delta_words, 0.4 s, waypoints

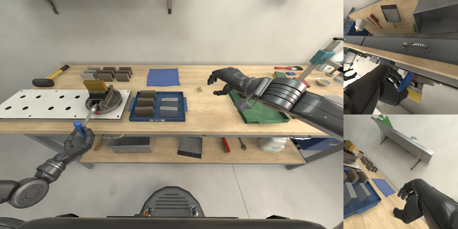R 175 291 400, -25 81 53, -42 -58 69, 31, tips 15 24 124, 21 70 125, 5 69 125, -13 70 122, -27 72 109. L -388 416 264, -26 -22 94, -75 -57 -34, 17, tips 20 -32 124, 21 -67 126, 4 -62 125, -12 -56 120, -27 -60 109. Camera 463, 0 76 65, 100 0 0

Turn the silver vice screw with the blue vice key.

R right 0 tipaway 0t500500500i500500500m500500500r500500500l500501500 L left 1 down 6 away 1 tipaway 2 tipright 12 open 6t501503500i500495500m500496500r500496500l500495500
